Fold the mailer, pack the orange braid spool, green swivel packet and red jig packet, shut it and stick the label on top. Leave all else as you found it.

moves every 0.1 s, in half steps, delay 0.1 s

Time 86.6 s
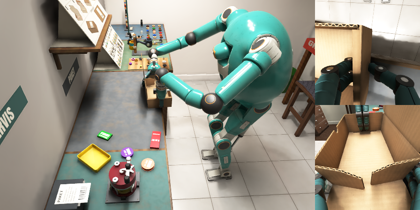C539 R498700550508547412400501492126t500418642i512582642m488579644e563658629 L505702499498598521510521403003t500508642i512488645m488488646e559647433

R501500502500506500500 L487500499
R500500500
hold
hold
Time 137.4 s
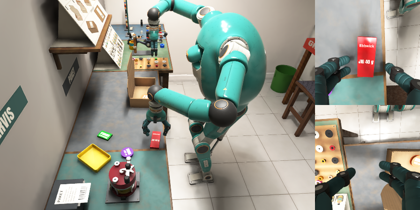C539 R496657576500600500504500400044t500469646i512530646m488530647e525603646 L499695435500600500599500489064t500541645i512460646m488460646e555621387

hold
L500502500
L496518500
L494534501
L496542500
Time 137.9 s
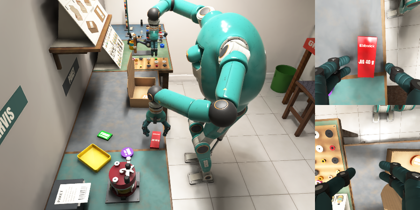C539 R496657577500600500504500400044t500469646i512530646m488530647e525603646 L499697435500600500599500489064t500541645i512460646m488460646e555622388

L498540501
L500532500
L502524499
L500512500
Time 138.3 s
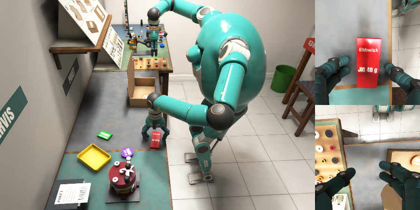C539 R496657577500600500504500400044t500469646i512530646m488530647e525603646 L498705435500600500599500489064t500541645i512460646m488460646e554627389

hold
Li500499501m500498501
hold
Lt500496500i500504501m500504501
L502502499t500495500i500505501m500505501
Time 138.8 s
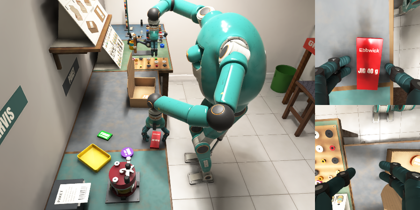C539 R496657577500600500504500400044t500469646i512530646m488530647e525603646 L498705435499600500599501489063t500541645i512461646m488461646e555628389

L502498499501500497500m500505500
Lt500495500i500505500m500505500
Lt500495500i500505500m500505500
Lt500495500i500505500m500505500
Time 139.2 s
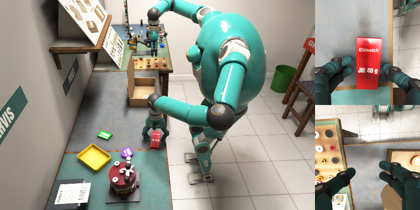C539 R496657577500600500504500400044t500469646i512530646m488530647e525603646 L498705435500600500599500489053t500536645i512465647m488466647e555627389

Lt500495500i500505500m500505500
Lt500495500i500505500m500505500
Lt500495500i500505500m500505500
Lt500495500i500506500m500505500
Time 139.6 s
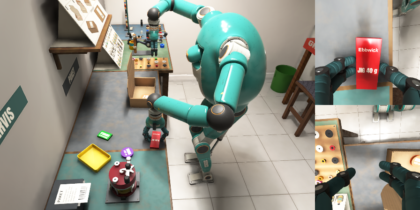C539 R496657577500600500504500400044t500469646i512530646m488530647e525603646 L498705435500600500599500489042t500530646i512470647m488471647e555627389

Lt500500499i500502500m500501500
Lt500496499i500502499m500503499
L500500500t500494499i500503499m500504499
L500498500t500494499
L498488501t500494499i500504499
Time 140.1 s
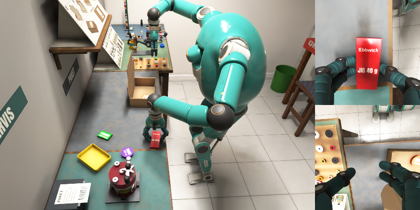C539 R496657577500600500504500400044t500469646i512530646m488530647e525603646 L498705435500600500599500489040t500529645i512472647m488472647e555627389

L498474501
L498458501
L500450500
L500466500
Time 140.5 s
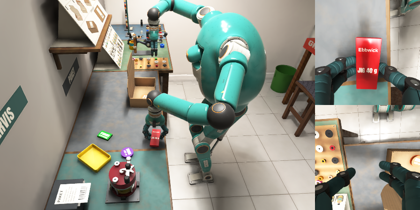C539 R496657577500600500504500400044t500469646i512530646m488530647e525603646 L498700435500600500599500489039t500529646i512472647m488472647e555625388

L500488500
hold
L500500500
L502498504
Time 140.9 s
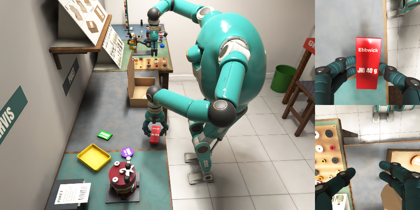C539 R496657577500600500504500400044t500469646i512530646m488530647e525603646 L498695435500600500599500489039t500529646i512472647m488472647e555622388

L501482522497502499500
L498466545495506498500
L495456566493524499500
L493454582495542498500
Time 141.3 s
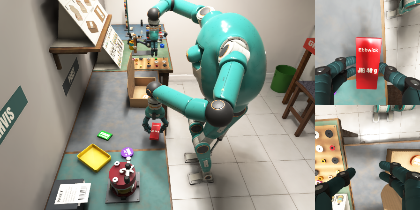C539 R496657576500600500504500400044t500469646i512530646m488530647e525603646 L498692440501600498599499487039t500529646i512472647m488472647e551623389

L491456598497552497500
L490462610500556496500
L491470616503554497500e412518568
L491478618505550498500
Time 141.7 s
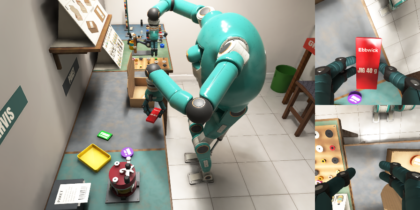C539 R496657577500600500504500400044t500469646i512530646m488530647e525603646 L496681464501600495585497448039t500529646i512472647m488472647e531628403

L490486620507548497500
L489490621507546497500e423496583
L489490621508546499500e429484587
L488492619508548499500e438494591
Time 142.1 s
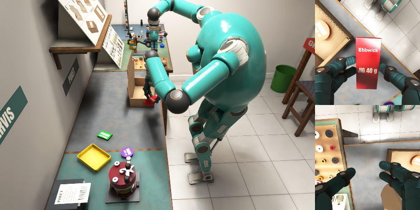C539 R496657576500600500504500400044t500469646i512530646m488530647e525603646 L495679487502600499565498424039t500529646i512472647m488472647e518630417

L483498619508550499500e448504600
L478504617508550499500e454502604
L469510612504552500500
L464522601502552504500
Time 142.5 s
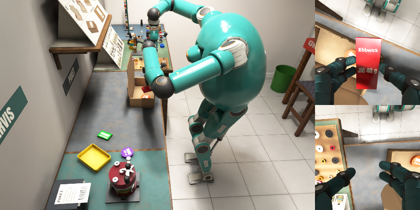C539 R496657577500600500504500400044t500469646i512530646m488530647e525603646 L491678516504600503528501404039t500529646i512472647m488472647e504629444

L461526585501546506500
L462528567500536504500
L466528552500520504500
L471522539498506505500
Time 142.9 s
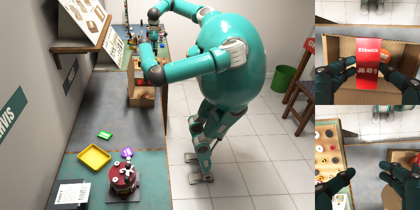C539 R496657577500600500504500400044t500469646i512530646m488530647e525603646 L485683532502600501499501400039t500529646i512472647m488472647e502629458

L484514523
hold
hold
hold
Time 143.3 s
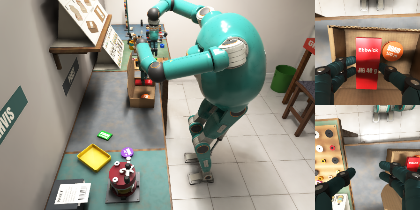C539 R496657577500600500504500400044t500469646i512530646m488530647e525603646 L481687538500600500496500400039t500529646i512472647m488472647e502629465

L497522499
L498544501
L498556501
L500554500
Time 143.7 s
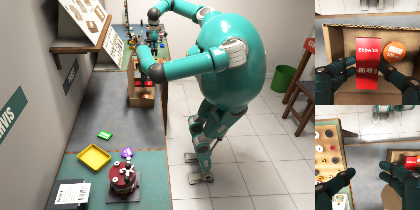C539 R496657577500600500504500400044t500469646i512530646m488530647e525603646 L481691538500600500496500400039t500529646i512472647m488472647e503631465

L500548500
L500540500
L500530500
L500520500
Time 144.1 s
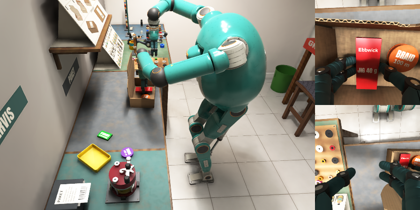C539 R496657577500600500504500400044t500469646i512530646m488530647e525603646 L481702538500600500496500400039t500529646i512472647m488472647e505636466

hold
L499502498
hold
hold
Lt500496499i500503499m500503499
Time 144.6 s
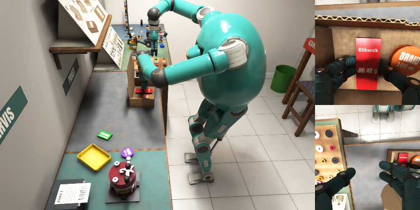C539 R496657577500600500504500400044t500469646i512530646m488530647e525603646 L481704538500600500496500400039t500529646i512472647m488472647e505638466

Lt500499500i500501500m500501500
Lt500501500i500499500m500499500
Lt500502500i500498500m500498500
Lt500504500i500496500m500496500
Lt500505500i500495500m500495500
Lt500505500i500494500m500494500
Lt500505500m500494500
Li500496500
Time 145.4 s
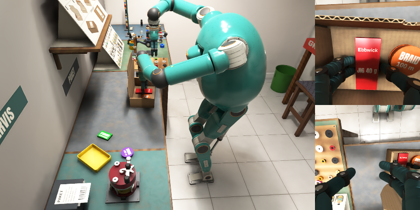C539 R496657577500600500504500400044t500469646i512530646m488530647e525603646 L481704538500600500496500400048t500534645i512468646m488468646e505638466

Lt500501500i500497500
Lt500499500
L500500500t500499500
L500492500t500496500i500503500m500502500
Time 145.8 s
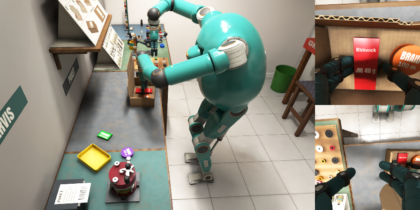C539 R496657577500600500504500400044t500469646i512530646m488530647e525603646 L481704538500600500496500400054t500536645i512465646m488465646e505638466

L500454500t500495499i500505500m500504500
L500416500m500505500e483454492
L501416497t500502500i500500501m500500501
L502438490501500502500i500498500m500499500
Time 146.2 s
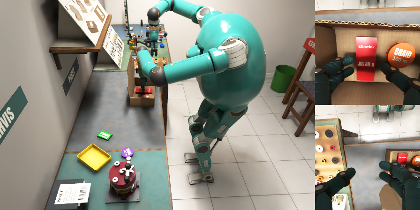C539 R496657577500600500504500400044t500469646i512530646m488530647e525603646 L481695538500600500496500400047t500531645i512468646m488468646e503633465

L507456471505500506500i500498500m500498500
L509464446505502511500
L510470423506508513500
L510470410504514514500
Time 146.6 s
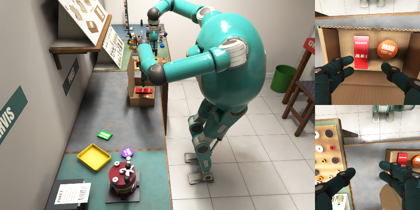C539 R496657577500600500504500400044t500469646i512530646m488530647e525603646 L481684531495600503496503400051t500535645i512466647m488466646e502628456

L507474398502516510500
L504482391499516503500
L499492386495514498500
L495498386493514494500
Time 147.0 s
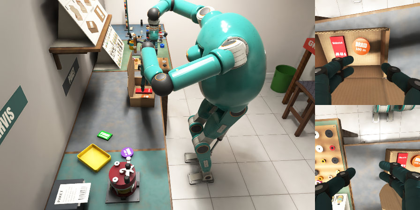C539 R496657577500600500504500400044t500469646i512530646m488530647e525603646 L482678510488599506484504401051t500535645i512466647m488466646e507625433

L487504388492514493500
L477508390490514493500
L465512393490512498500e535476447
L453516396492512501500
